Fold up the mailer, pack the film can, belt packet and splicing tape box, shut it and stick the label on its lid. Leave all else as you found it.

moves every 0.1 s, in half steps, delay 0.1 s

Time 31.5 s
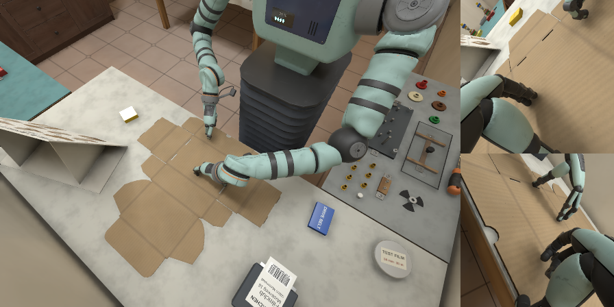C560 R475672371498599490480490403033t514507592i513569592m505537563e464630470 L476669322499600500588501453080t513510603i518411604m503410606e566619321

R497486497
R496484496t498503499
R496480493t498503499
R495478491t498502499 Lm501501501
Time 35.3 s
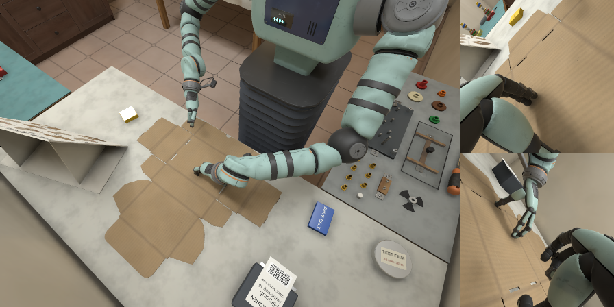C560 R458658371488589457502457410032t512509591i513569592m505537563e456617482 L476669322499600500588501453080t513510603i518411604m503410606e567619321

hold
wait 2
R504498502
hold
hold
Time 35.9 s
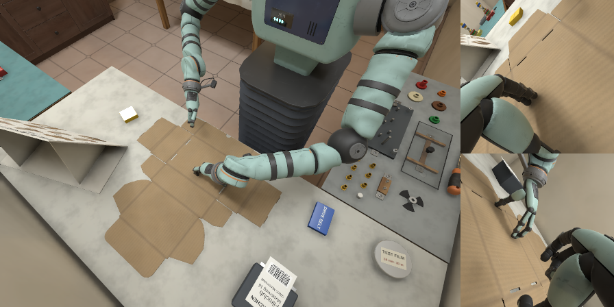C560 R459659371488589457502457410032t512509591i513569592m505537563e456618482 L475669322499600500588501453080t513510603i518411604m503410605e566619321

hold
R513472502506502497500
R525454503511506495500
R540474504521510491500
R552504505527514488500
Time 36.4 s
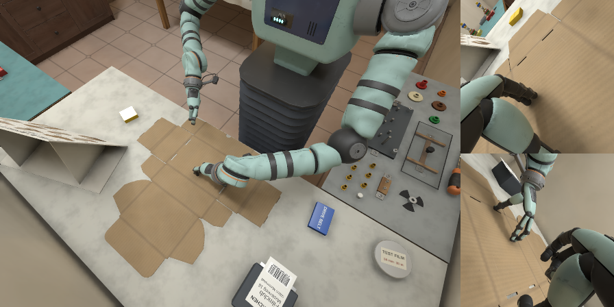C560 R461654371489591461499461408032t512509591i513569592m505537563e455617482 L475669322499600500588501453080t513510603i518411604m503410605e566619321

R559518507530516485500
R558524508530516485500
R545544507524512491500
R530558505516508493500
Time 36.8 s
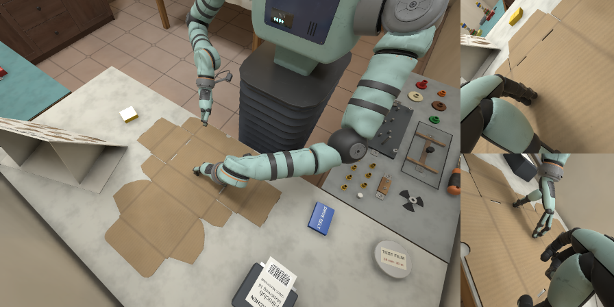C560 R472656373495598480487479403032t512509591i513569592m505537563e462626475 L476669322499600500588501453080t513510603i518411604m503410605e566619321

R514540503
hold
hold
hold
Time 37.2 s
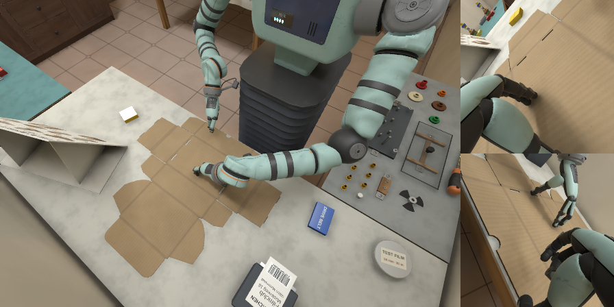C560 R477666374498599490481489402032t512509591i513569592m505537563e467630474 L476669322499600500588501453080t513510603i518411604m503410605e566619321

hold
Lm500502501
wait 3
R497510497501502501500 L503512500497500494500
R494520494 L503520500496502493500
R493524493 L504522502m499502501
